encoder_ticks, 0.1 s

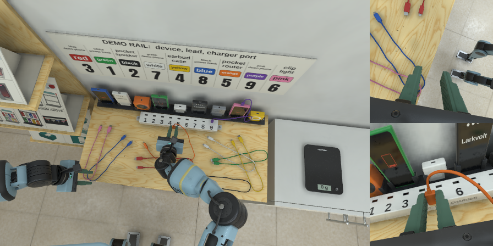R joints 114 24 -124 92 14 -58 -65, 677 -145 89, 89 -1 -46, -1 -100 -1, 15. L joints 138 52 -124 124 104 -48 -19, 417 159 157, 6 -40 -91, -99 -14 0, 30. Torso joints 446. Base. Camera 388 -232 1123, 30 4 -95, 12 -99 0
3342,2325,633,3096,2204,1392,1306,15,3617,2636,638,3459,3236,1506,1827,30,446,0,0,2048

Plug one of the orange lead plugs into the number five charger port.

3324,2329,634,3068,2182,1418,1306,0,3618,2636,639,3460,3236,1506,1827,30,446,0,0,2048
